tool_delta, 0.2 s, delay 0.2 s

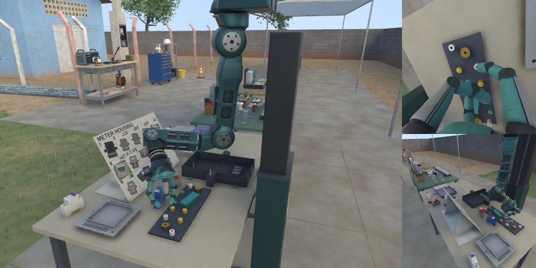R -130 564 836, 12 96 -26, -39 29 87, 38, tips 0 29 106, 23 13 152, -23 13 152. Base. Camera 646, 0 34 94, 100 0 0

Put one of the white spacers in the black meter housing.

R500504512501501501499t500500500i500500500m500500500 B500500500
